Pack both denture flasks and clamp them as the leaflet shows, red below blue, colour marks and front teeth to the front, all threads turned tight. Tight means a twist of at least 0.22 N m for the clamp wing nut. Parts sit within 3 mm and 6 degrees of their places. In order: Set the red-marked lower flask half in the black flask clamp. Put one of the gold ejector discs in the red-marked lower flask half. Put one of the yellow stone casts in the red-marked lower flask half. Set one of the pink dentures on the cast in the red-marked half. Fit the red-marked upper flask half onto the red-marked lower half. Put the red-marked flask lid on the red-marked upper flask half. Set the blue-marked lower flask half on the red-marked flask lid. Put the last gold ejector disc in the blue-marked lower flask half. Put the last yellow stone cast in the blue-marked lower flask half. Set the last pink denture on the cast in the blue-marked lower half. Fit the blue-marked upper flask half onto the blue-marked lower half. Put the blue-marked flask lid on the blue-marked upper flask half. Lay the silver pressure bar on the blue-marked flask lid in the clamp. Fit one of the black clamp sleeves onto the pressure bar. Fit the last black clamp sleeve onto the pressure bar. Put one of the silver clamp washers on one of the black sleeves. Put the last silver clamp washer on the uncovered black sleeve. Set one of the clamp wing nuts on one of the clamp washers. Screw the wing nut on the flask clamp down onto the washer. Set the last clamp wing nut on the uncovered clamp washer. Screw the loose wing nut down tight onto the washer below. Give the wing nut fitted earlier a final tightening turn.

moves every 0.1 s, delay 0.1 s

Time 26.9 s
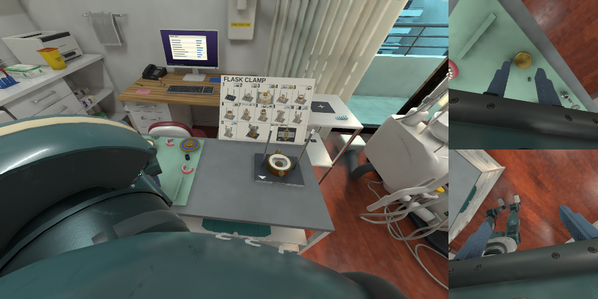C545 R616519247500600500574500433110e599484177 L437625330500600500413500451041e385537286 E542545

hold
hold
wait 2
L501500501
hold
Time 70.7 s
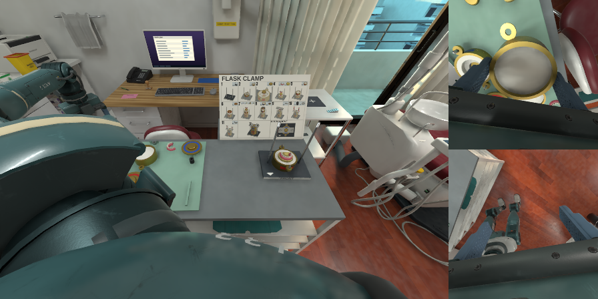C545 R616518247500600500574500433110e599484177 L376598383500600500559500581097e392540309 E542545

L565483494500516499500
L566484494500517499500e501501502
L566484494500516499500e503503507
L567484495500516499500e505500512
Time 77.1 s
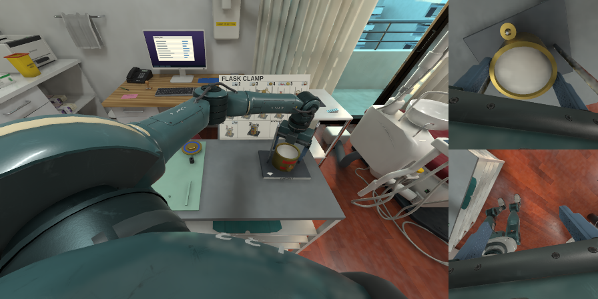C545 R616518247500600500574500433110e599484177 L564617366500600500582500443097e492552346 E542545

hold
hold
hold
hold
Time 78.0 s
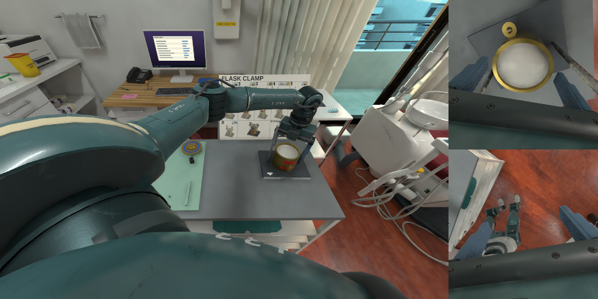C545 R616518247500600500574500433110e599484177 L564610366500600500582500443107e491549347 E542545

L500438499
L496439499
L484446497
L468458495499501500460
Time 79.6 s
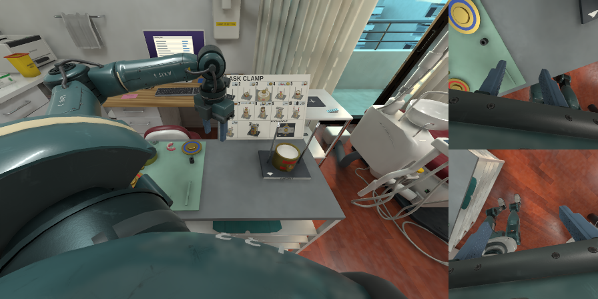C545 R616518247499600500574501433110e599484177 L490585354500600500579500439054e417538339 E542545

L440520490
L439520490500501501500e458494446
L440519491500501501500e465495444
L441519491500502500500e473493444
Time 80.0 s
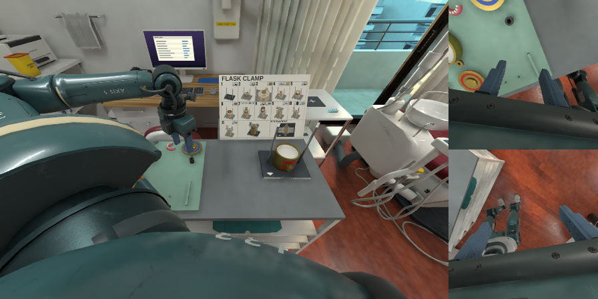C545 R616518247499600500574501433110e599484177 L464594350500600500578500437054e396536317 E542545

L440520490e480491446
L440519490500501501500e485492448
L440519490500501501500e491492454
L442521491500501501500e494494459
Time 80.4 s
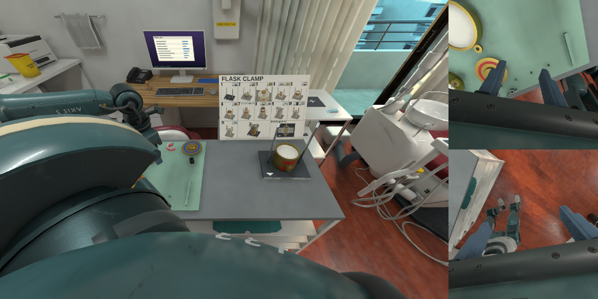C545 R616518247500600500574500433110e599484177 L438603345500600500576500435054e387532292 E542545

L446527492500501500500e497497469
L455532493500501500500e498500480
L472532495500501501500e499505494
L488527498
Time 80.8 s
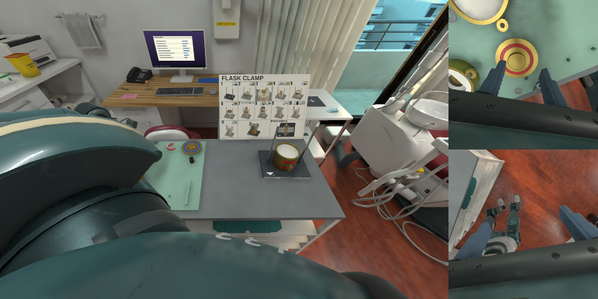C545 R616518247500600500574501433110e599484177 L415615342501600500575500434054e385531279 E542545

L497515500
hold
hold
hold
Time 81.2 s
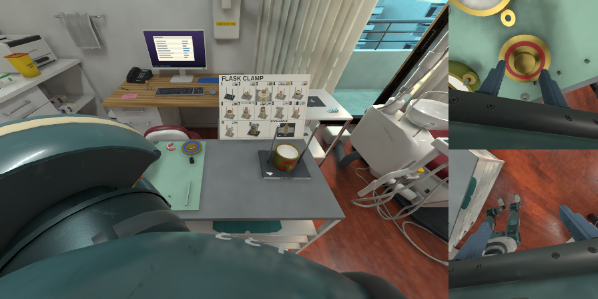C545 R616518247500600500574500433110e599484177 L412622341500600500575500434054e385532280 E542545

L500500500
L500503500
L501511499
L502518499
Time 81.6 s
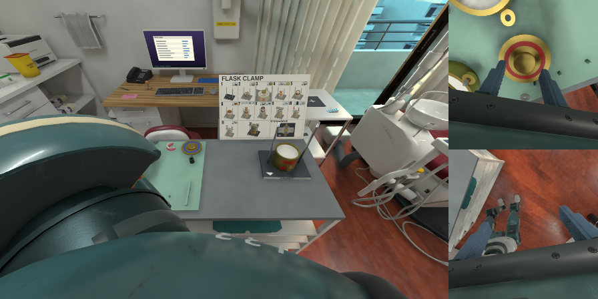C545 R616518247500600500574500433110e599484177 L412623341500600500575500434054e385532280 E542545

L501517500
L500512500
L500506500
hold
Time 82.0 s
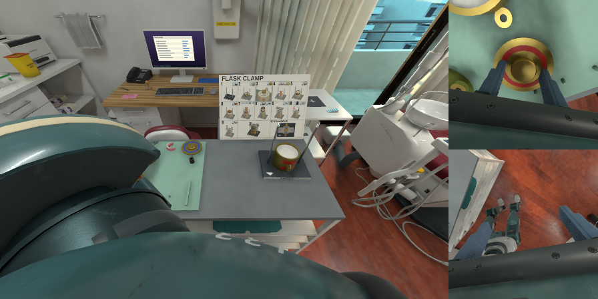C545 R616518247500600500574500433110e599484177 L412629340500600500575500434054e385534283 E542545

hold
L500500500500500500477
hold
hold
hold
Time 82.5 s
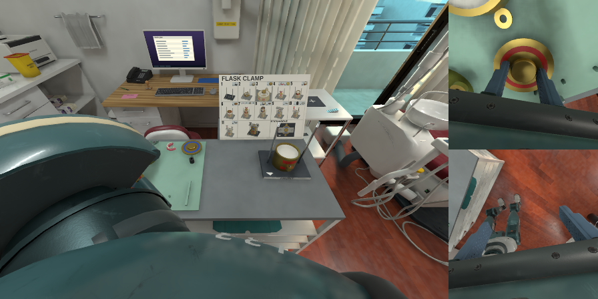C545 R616518247500600500574500433110e599484177 L412630341500600500575500434041e385534284 E542545

hold
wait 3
L500486500e499498491
L500470500e499493485
L501452500e500489481
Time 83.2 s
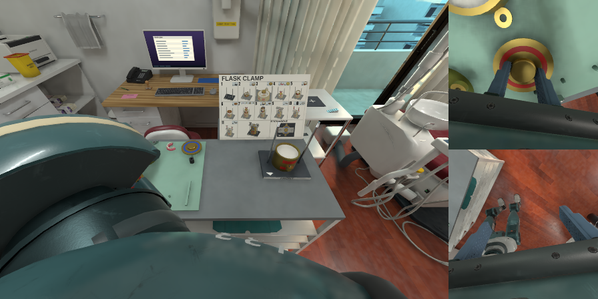C545 R616518247500600500574500433110e599484177 L412628340500600500575500434040e385534282 E542545

L503439500e501486481
L514438502e501487489
L528445505500501499500e501491503
L544460508e501496521
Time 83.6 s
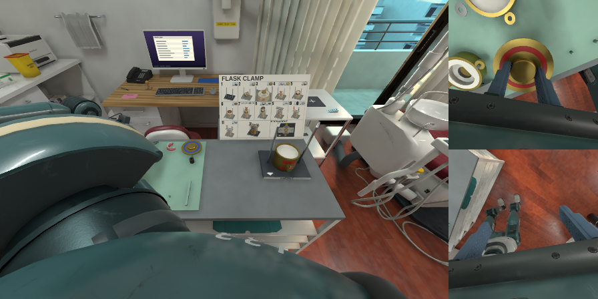C545 R616518247500600500574500433110e599484177 L415605341500600500575500434040e385529275 E542545

L557473509500501500500e502501537
L563480510e506505550
L564480511500501500500e510506556
L563480510500501499500e517510560
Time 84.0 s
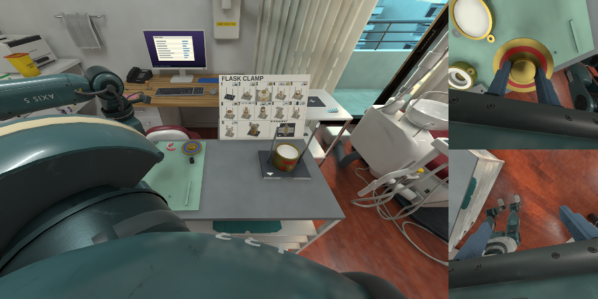C545 R616518247500600500574500433110e599484177 L437591345499600500574500433040e386528290 E542545

L562481510500501499500e524514562
L563480510500501499500
L562481510
L562481510500501500500
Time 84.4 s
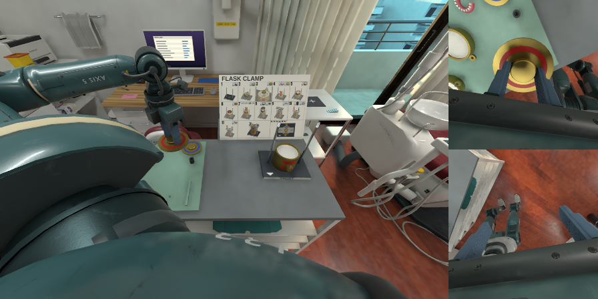C545 R616518247500600500574500433110e599484177 L464583349500600500573500432040e397534317 E542545

L563480510500502499500
L562480510
L563480509
L563481509500501500500e564500532
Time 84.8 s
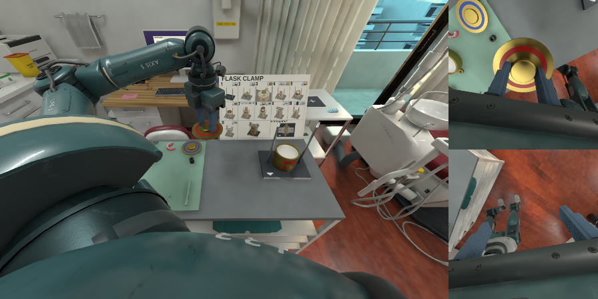C545 R616518247500600500574500433110e599484177 L491575354500600500572500430040e420539341 E542545

Re501500500 L562482509500502500500e561488523
Re501502500 L563484510e559478516
L564485510501501499500e558472509
L564488510e560479504
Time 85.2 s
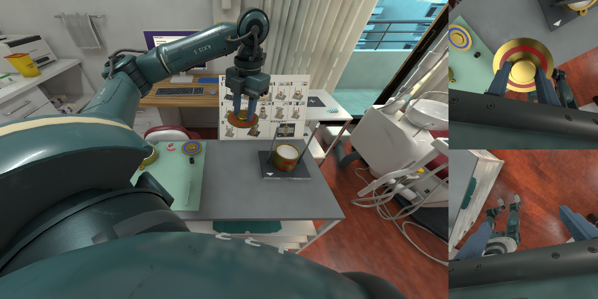C545 R616519247500600500574500433110e599484177 L519568359499600499571500429040e448535352 E542545

L563492510501501499500e562488499
L564497511e563491493
L562501511500501499500e561492487
L552513508e550500486
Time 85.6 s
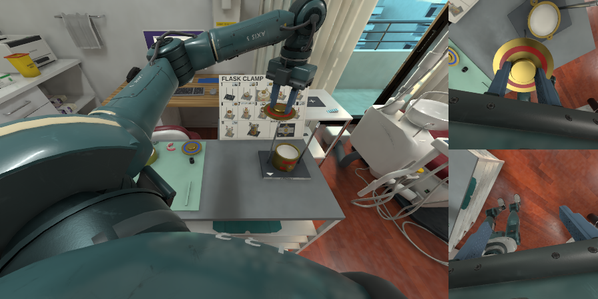C545 R616519247500600500574500433110e599484177 L547564363499600500570500429040e475528352 E542545

L537529506501501500500
L518544505
L505554503
L499558502
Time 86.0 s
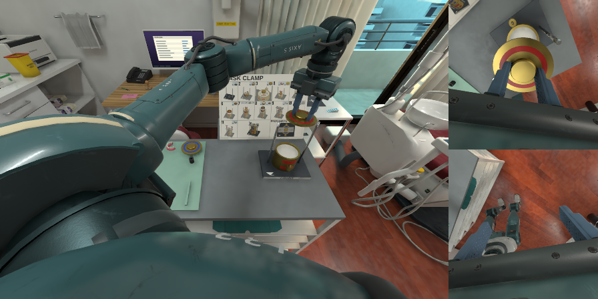C545 R616518247500600500574501433110e599484177 L564575366499600500569501428040e492531347 E542545

L498556501
L499549500
L499537500
L499519500
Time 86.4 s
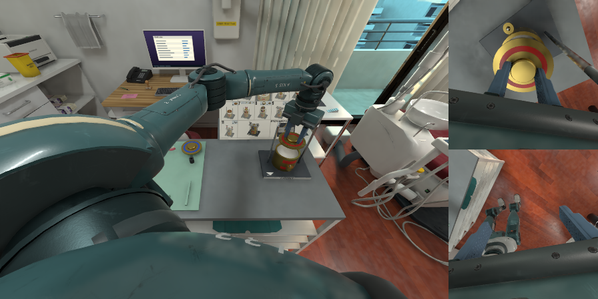C545 R616518247500600500574500433110e599484177 L564600366499600500569500428040e491543348 E542545

L499505500
hold
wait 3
L500500500
L500503500
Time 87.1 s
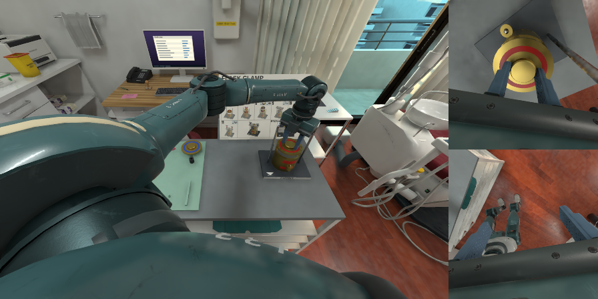C545 R616518247500600500574500433110e599484177 L564605366500600500569500428040e491546348 E542545

L500504499
L500504499
L500504499
L500504500
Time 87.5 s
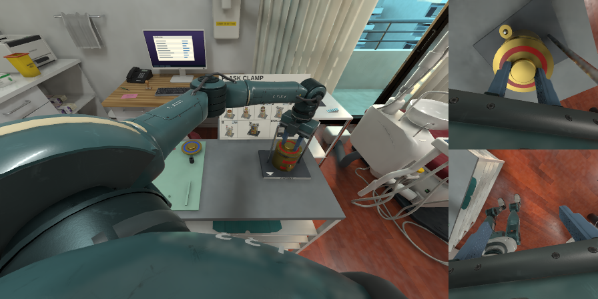C545 R616518247500600500574500433110e599484177 L564607366500600500569500428040e491547347 E542545

L500503500
L500503500
L500503499
L500503499
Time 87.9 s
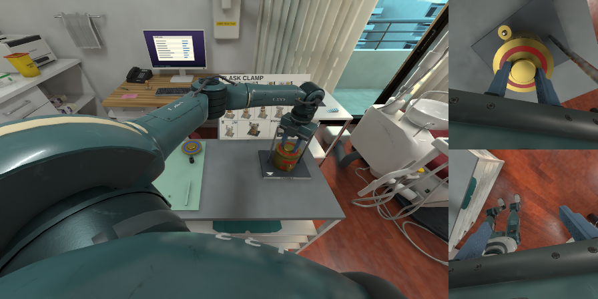C545 R616518247500600500574500433110e599484177 L564610366500600500569500428040e491548347 E542545

L500502500
hold
hold
L500499500500500500500
hold
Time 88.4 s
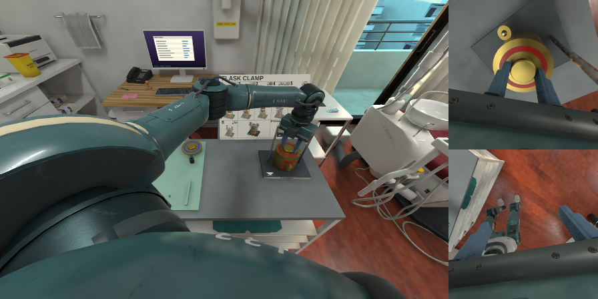C545 R616518247500600500574500433110e599484177 L564611366499600501569501428040e492548347 E542545

hold
hold
L500498500
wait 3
L500498500500500500511
L500500500
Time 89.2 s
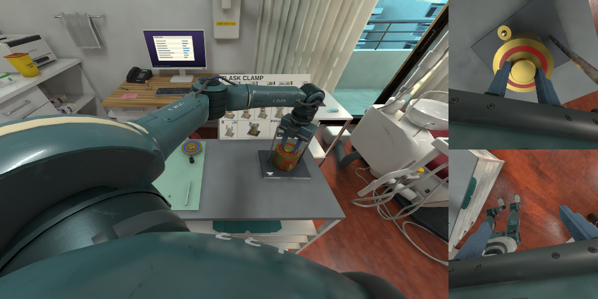C545 R616518247500600500574500433110e599484177 L564610366499600501569501428040e492548347 E542545

hold
hold
hold
L500493499499500499500
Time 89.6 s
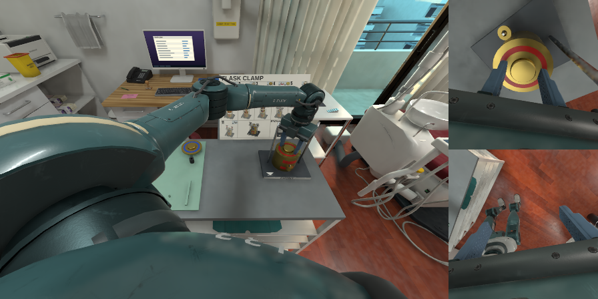C545 R616518247500600500574500433110e599484177 L564610366499600501569501428051e492548347 E542545

L500482499
L500466500
L500451500
L499440500
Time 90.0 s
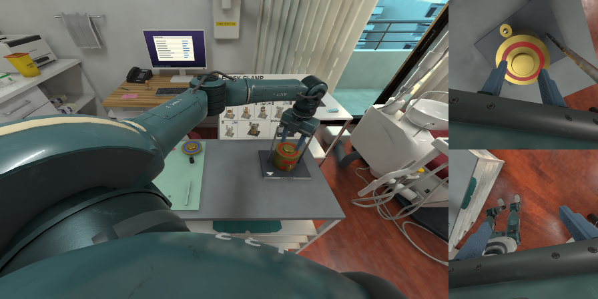C545 R616518247500600500574500433110e599484177 L564603366500600500569500428051e491545348 E542545

L498438499500500500540
L484448498500500500540
L462465497500500501540
L445482496500500501540
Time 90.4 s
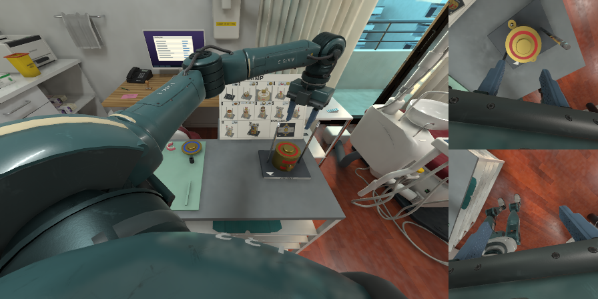C545 R616518247499600500574501433110e599484177 L561578366500600500569500428061e488533349 E542545

L438495495499500500540
L436502494
L437505494
L437507494500501501500
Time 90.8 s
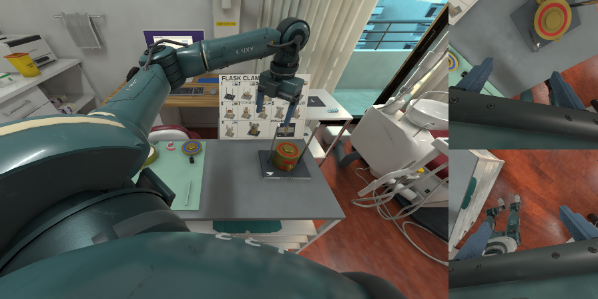C545 R616518247499600500574501433110e599484177 L536573363501600500569500428097e462533353 E542545

L436509494
L436511494
L436512494
L437513494
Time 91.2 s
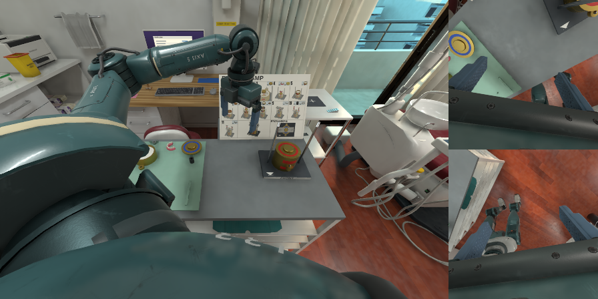C545 R616518247499600500574501433110e599484177 L508576361500600501568500427110e435536349 E542545

L437514494
L437514494499501501500
L437513494
L438512494
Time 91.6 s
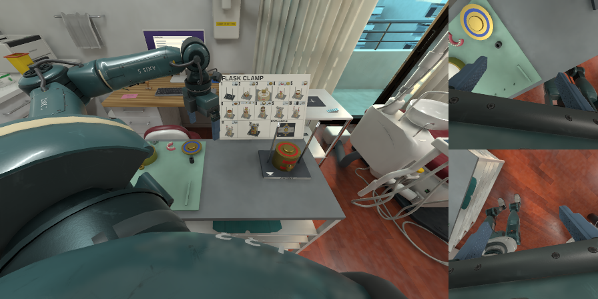C545 R616518247499600500574501433110e599484177 L481582358500600500568500427110e410537334 E542545

L437512494e460500448
L437512494e466502447
L439512494500501500500e473501447
L438512494e479500449
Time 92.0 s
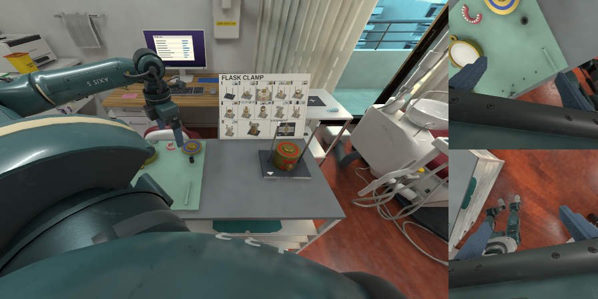C545 R616518247499600500574501433110e599484177 L454587355500600500568500426110e393537311 E542545

L438512494
L438512494
L438512494e493499461
L437512494501501501500e496501466
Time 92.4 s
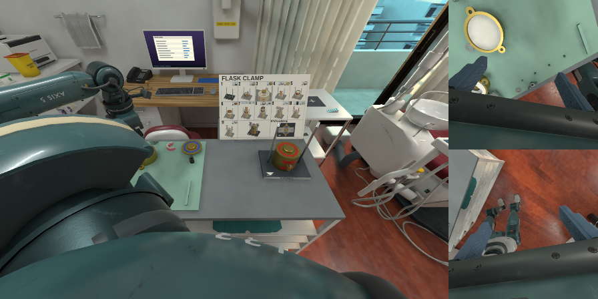C545 R616518247500600500574500433110e599484177 L427593353501600499567499426110e386536290 E542545

L438511494e498501472
L438512494e499502478
L438512494e499504484
L441516494e499504490
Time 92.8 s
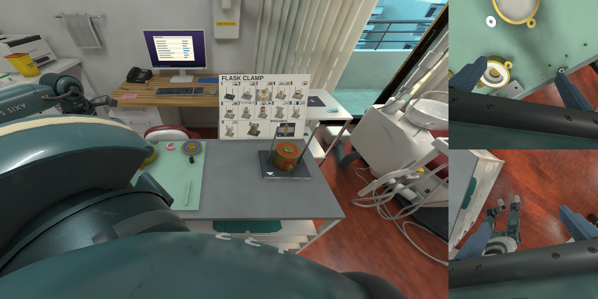C545 R616518247500600500574501433110e599484177 L399598350500600500566500425110e385537276 E542545

L446523494e501506496
Re500500499 L460528496500501501500e500509501
L478530499e500510505
L492522500e500507505
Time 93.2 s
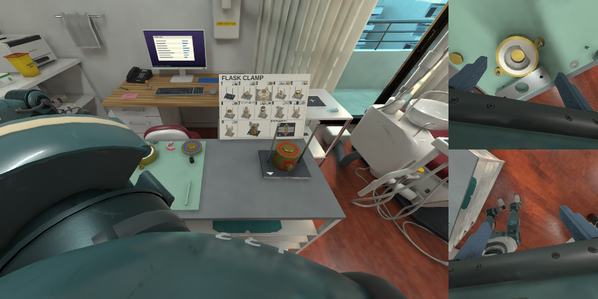C545 R616518247500600500574501433110e599484177 L377607347501600500566500425110e385540274 E542545

L498509500e500503502
Le500501501
hold
hold
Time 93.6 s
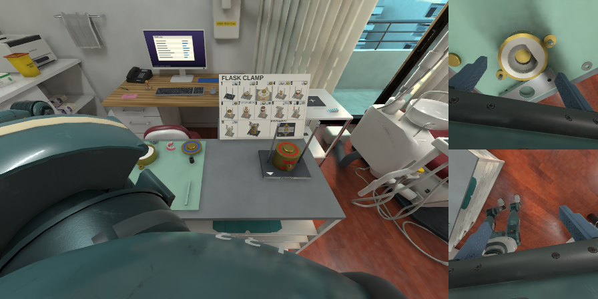C545 R616518247500600500574500433110e599484177 L374613347500600500566500425110e385542275 E542545

L500507501
L500516501
L500520501
L500517500
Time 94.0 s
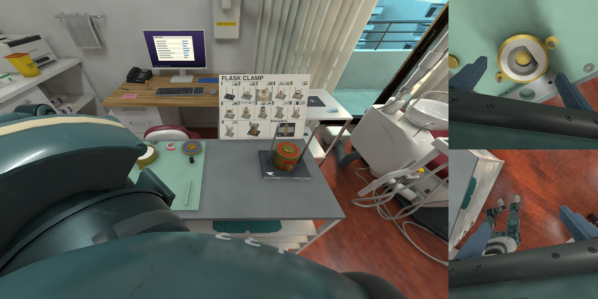C545 R616518247500600500574500433110e599484177 L374617348500600500566500425110e385543275 E542545

L500513500
L500512500
L500512500e501509501
L500512500e501509501
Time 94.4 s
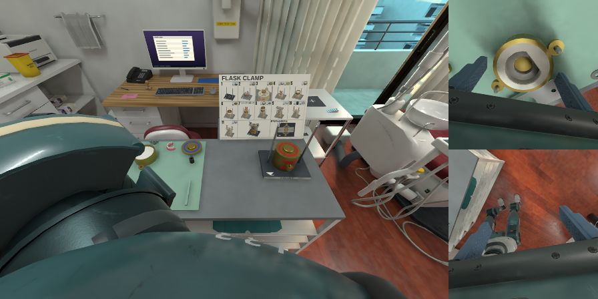C545 R616518247500600500574501433110e599484177 L374623348500600500566500425110e385545277 E542545

L499509500e500503503
L500504500e500500502
hold
L500500500500500500478
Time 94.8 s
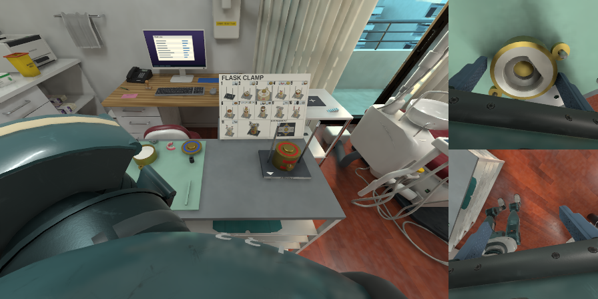C545 R616518247500600500574500433110e599484177 L374627348500600500566500425110e385547277 E542545

hold
L500500500
hold
hold
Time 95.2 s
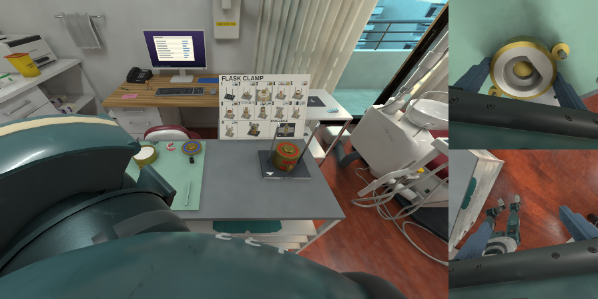C545 R616518247500600500574500433110e599484177 L374627347500600500566500425097e385547277 E542545

hold
L500486500
L500471500
L501453501e499485491
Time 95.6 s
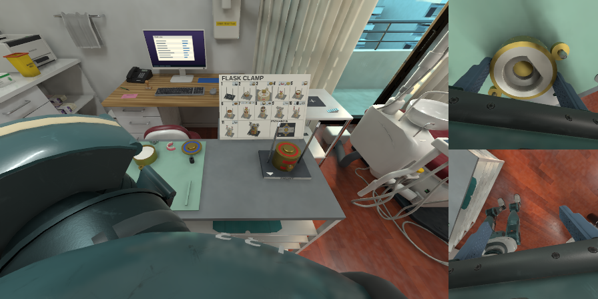C545 R616518247500600500574500433110e600484177 L374624347500600500566500425097e385546277 E542545

L503440500e499482490
L512438501500497500500e499480492
Re500501501 L524445502500494500500e500483497
L541460505500490500500
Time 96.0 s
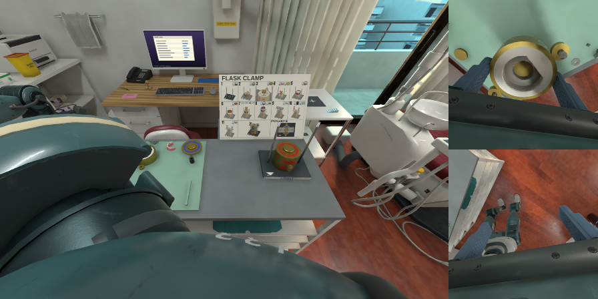C545 R616518247500600500574500433110e599484177 L378600348500600500568500427097e385539273 E542545

L555475506500487500500
L562482506500486500500e500496512
L563484506500485499500
L562484506500485499500
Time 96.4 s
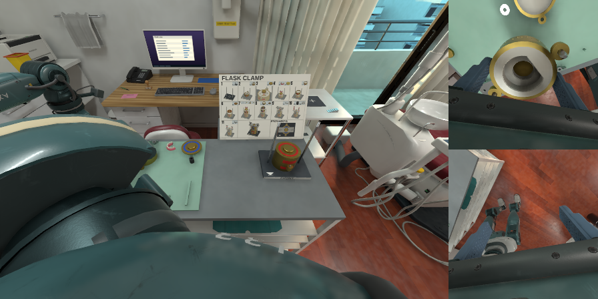C545 R616518247500600500574500433110e599484177 L401590350499600500581501441097e385534276 E542545

L562484506500485499500e502497528
L563484506500485499500e504500534
L563484506500485500500e507501541
L562484506500485500500e511502546
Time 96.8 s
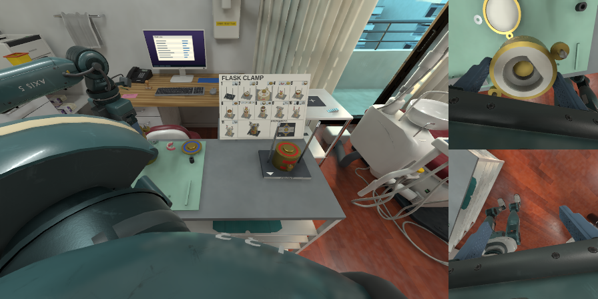C545 R616518247500600500574500433110e599484177 L428583353500600500592500462097e386533288 E542545

L562484506500485499500e516504550
L562485505500485499500
L562484506500485500500
L562484505500485500500
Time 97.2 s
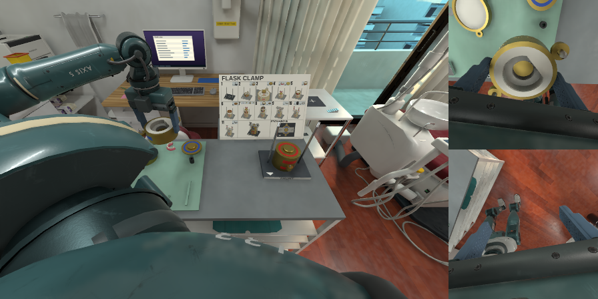C545 R616518247500600500574500433110e599484177 L455578355500600500599500483097e393534310 E542545

L562484505500485499500
L561485505500485499500
L561484506500485500500
L562484506501485499500
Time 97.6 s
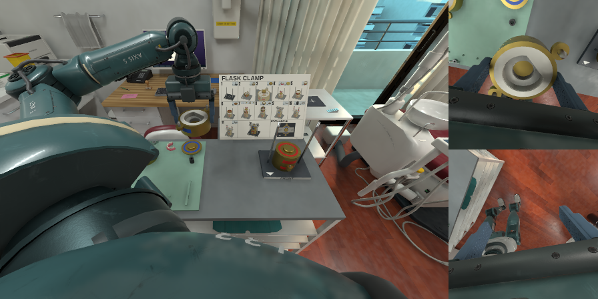C545 R616518247500600500574500433110e599484177 L481572358500600499600501506097e410537333 E542545

Re500500501 L562484505501485499500e556499533
L562484504500485499500e559495527
L562485505500485499500e558485520
L561487505500486499500e553478513
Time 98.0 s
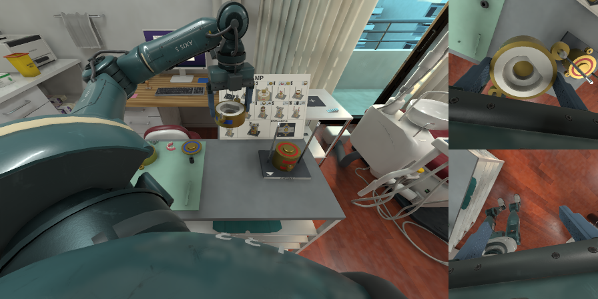C545 R616518247500600500574500433110e599484177 L509566361500600500596500529097e435537349 E542545

L562488505500487500500e556476508
L562490506500487500500e559477503
L562493506501488500500e560483498
L562495506501488500500e562490493
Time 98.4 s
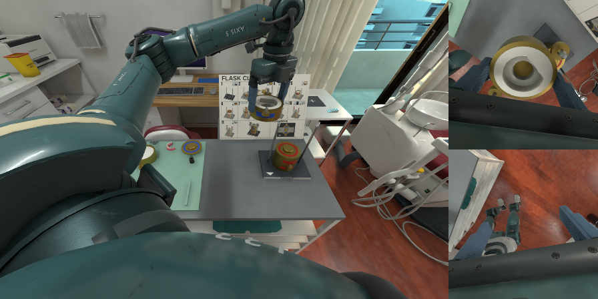C545 R616518247500600500574500433110e599484177 L535562363500600499588501548097e461527353 E542545

L561499505500489500500e563493488
L553510505500491499500e553500486
L541522504501493499500e538508487
L521538504e518516495
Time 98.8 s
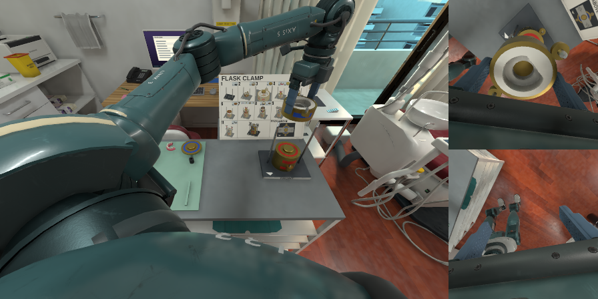C545 R616518247500600500574500433110e599484177 L560565365500600499580501560097e487525348 E542545

L506549503
L498554502
L497553501
L498545500
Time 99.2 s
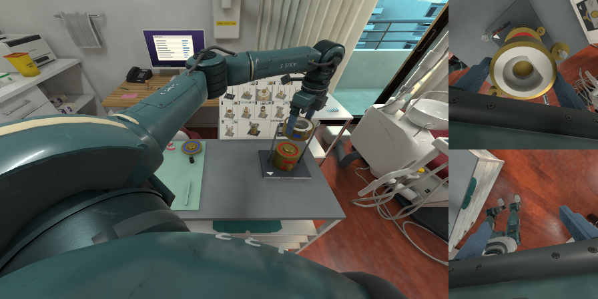C545 R616518247500600500574500433110e599484177 L564587366500600500579500562097e492534348 E542545

L499534500500499500500
L500516500
hold
hold
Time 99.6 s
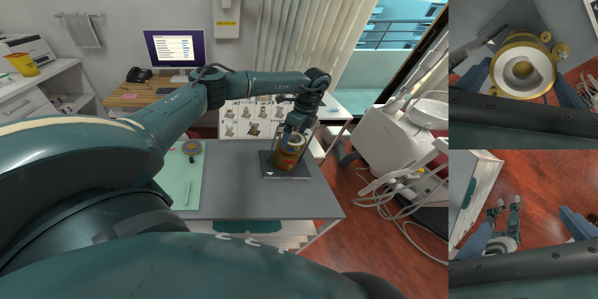C545 R616518247500600500574500433110e599484177 L564600366500600500578500563097e491542348 E542545

L499497499
hold
hold
L500500500
